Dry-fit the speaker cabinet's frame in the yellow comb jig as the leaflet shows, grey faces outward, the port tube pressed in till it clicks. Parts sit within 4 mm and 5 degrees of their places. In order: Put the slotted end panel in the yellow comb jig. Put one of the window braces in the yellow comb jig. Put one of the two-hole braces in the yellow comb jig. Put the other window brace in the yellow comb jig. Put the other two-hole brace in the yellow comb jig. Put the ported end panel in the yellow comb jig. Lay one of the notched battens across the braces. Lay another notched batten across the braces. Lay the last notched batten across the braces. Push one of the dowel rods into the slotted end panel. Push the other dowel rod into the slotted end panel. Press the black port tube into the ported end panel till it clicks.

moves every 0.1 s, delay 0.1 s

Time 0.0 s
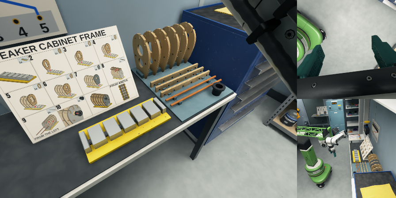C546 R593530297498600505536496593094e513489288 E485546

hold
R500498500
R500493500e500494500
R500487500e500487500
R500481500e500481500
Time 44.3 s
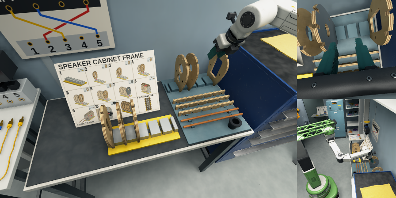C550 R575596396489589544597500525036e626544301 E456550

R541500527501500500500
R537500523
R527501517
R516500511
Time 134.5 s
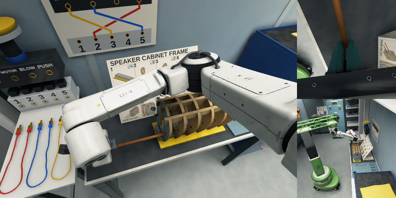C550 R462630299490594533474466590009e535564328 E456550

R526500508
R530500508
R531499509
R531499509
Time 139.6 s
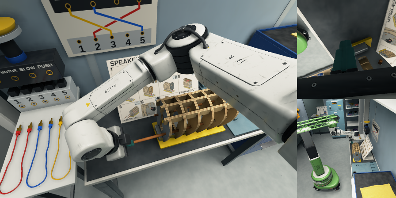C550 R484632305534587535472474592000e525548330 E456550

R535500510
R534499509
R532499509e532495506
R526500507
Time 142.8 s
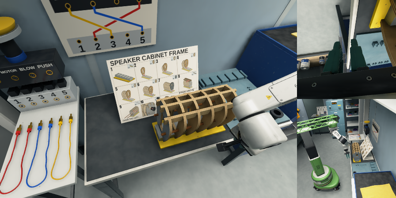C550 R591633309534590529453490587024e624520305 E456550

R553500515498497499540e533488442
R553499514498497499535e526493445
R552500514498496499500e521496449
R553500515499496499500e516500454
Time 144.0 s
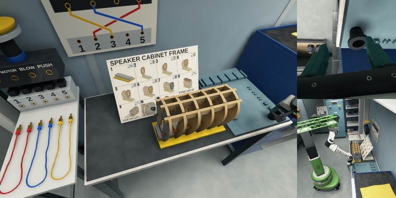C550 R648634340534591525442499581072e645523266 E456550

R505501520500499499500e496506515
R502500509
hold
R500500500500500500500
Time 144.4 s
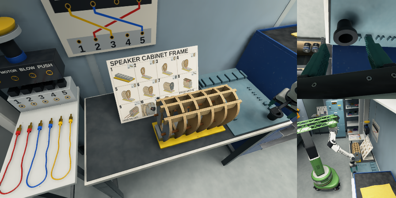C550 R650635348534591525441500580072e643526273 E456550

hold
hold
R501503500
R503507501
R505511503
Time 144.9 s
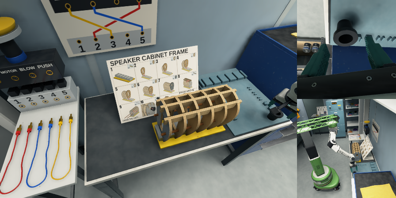C550 R650636348534591525441500581072e643527273 E456550

R506513504e500518499
R505512503e501520495
R504508501e501514495
R502504501e500508498
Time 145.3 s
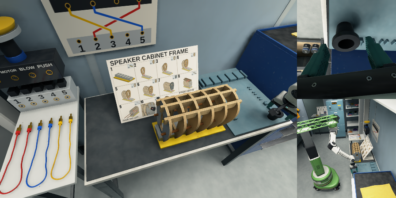C550 R652641349534591525441500581072e643533273 E456550

hold
hold
R500499500500500500460
R500499500500500500460
R500499500500500500460
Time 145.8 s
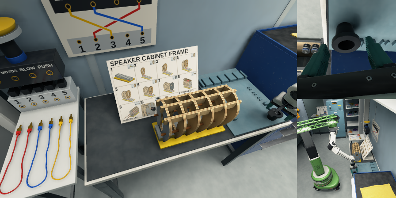C550 R653642349534591525441500580072e643535272 E456550

hold
R500500500
R500500500500500500460
R500500500500500500460
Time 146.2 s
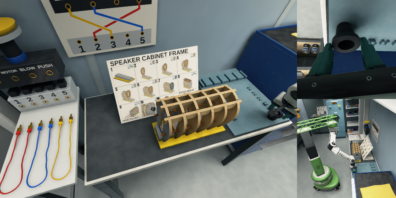C550 R653642349534591525441500580050e643535272 E456550

R500500500500500500490
R500500500500500500490
R500500500500500500490
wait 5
R500493500
R499486500500500501500
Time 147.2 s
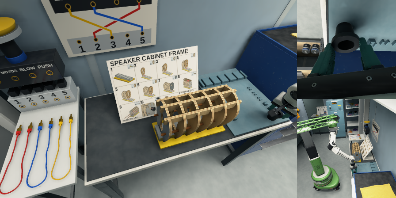C550 R653642349534591525441500580049e643535272 E456550

R493483500498500506500
R485485500496501512500
R478488501494502517500
R472492500492502521500
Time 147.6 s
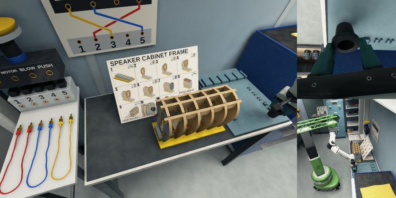C550 R648635349523595521442497581049e643531271 E456550

R468494501491501524500
R467493501491501526500
R466493500491502527500
R466492500491502526500
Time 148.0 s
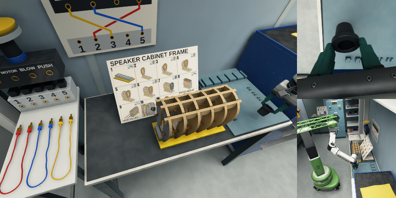C550 R635632349488599507446488584049e643538270 E456550

R466491501491502526500
R466490501491502526500
R466489500491502526500
R467489501490502526500
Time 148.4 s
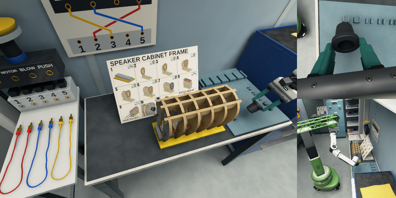C550 R620628350452587495455480587049e640548274 E456550

R467488501490502526500
R468488501491502526500
R470489501492502524500
R472490501492501521500
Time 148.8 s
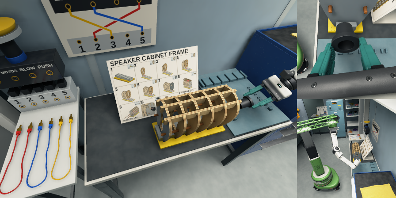C550 R606623350422562486466478592049e634559281 E456550

R472491499494501516500
R472493497496501512500
R477496495
R483499496499500502500
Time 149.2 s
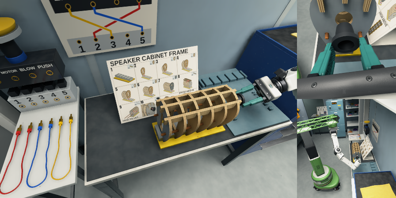C550 R595619349411542483472479594049e630567283 E456550

R491500498
R497500499
hold
hold
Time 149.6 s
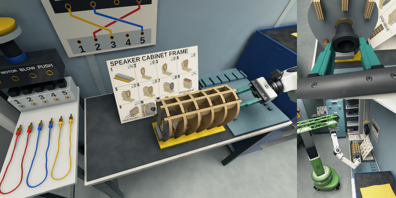C550 R591619348411542483472479594049e630568281 E456550

R499500500
R498500499
R496499498
R495499498
R494499498
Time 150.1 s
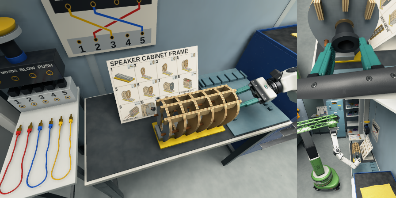C550 R590619348411542483472479594049e630568280 E456550

R494499498
hold
hold
R500500500
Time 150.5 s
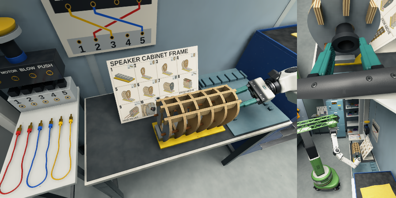C550 R588619347411542483472479594049e631568279 E456550

R496500499
R492500498
R488500496
R486499496
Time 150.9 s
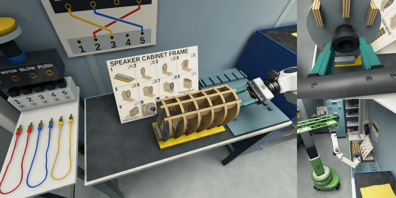C550 R587619347411542483472479594049e631569278 E456550

R488499497500500501500
R491499497
R493500498
R494500498
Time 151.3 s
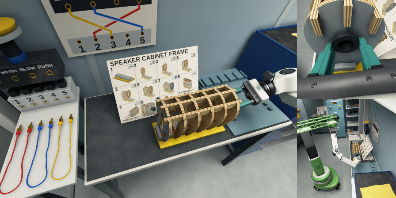C550 R581619345410541483472479594049e631570276 E456550

R495500498
R496500498
R496500498
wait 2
R498500499
R499500499
R502500500
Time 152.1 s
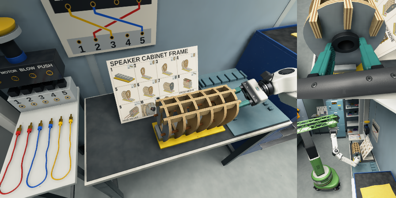C550 R580619345411542483472479594049e631570276 E456550

R504500501
R504500501
R504500501
hold
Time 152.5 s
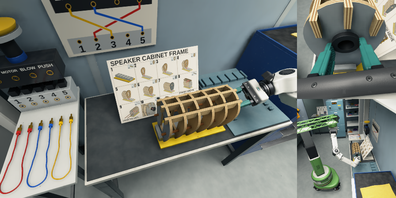C550 R581619345410540483473479594049e631570276 E456550

hold
R501500500
R499500500500500498516
R499500500
hold
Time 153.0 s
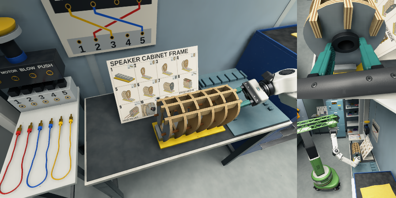C550 R581619345410540483473479594049e631570276 E456550

R500500500
hold
hold
hold
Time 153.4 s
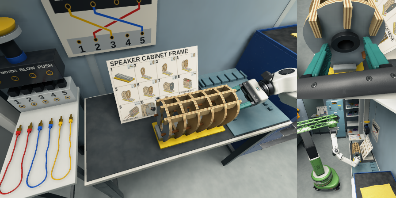C550 R581619345411541483472479594065e631570276 E456550

R504499501
R510498502
R518497505
R525496507
R528496508
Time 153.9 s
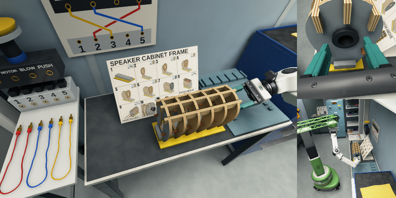C550 R585618346411541483472479594065e631569277 E456550

R528496507
R521497506
R513498504
R505499502
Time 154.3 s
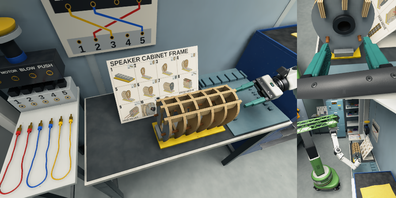C550 R596617350410541483473479594065e630567283 E456550

hold
hold
hold
hold
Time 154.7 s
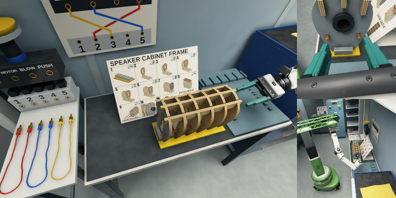C550 R598617350411541483472479594065e629566284 E456550

hold
hold
hold
hold
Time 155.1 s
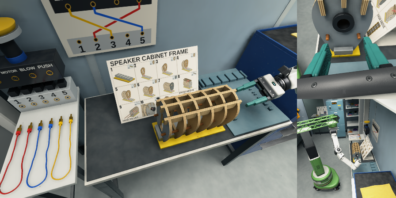C550 R598617350411541483472479594065e629566284 E456550

hold
hold
hold
hold
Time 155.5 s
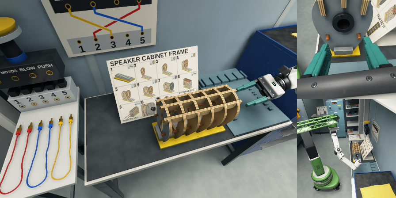C550 R598617350411541483472479594065e629566284 E456550

done
